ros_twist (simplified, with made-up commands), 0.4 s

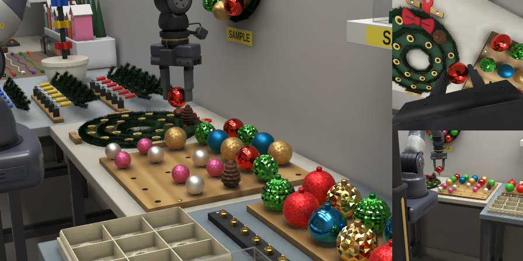R 513 58 100, 0 0 -100, 60 -80 0, 49. Base. Camera -32 -1342 423, 37 89 -26, 92 -40 -4

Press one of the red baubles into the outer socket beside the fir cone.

twist: {linear: {x: 0.014, y: 0.057, z: -0.045}, angular: {x: 0.00, y: 0.00, z: 0.00}}
gripper: {position: 0.046}
cmd_vel: {linear: {x: 0.000, y: 0.000}, angular: {z: 0.000}}
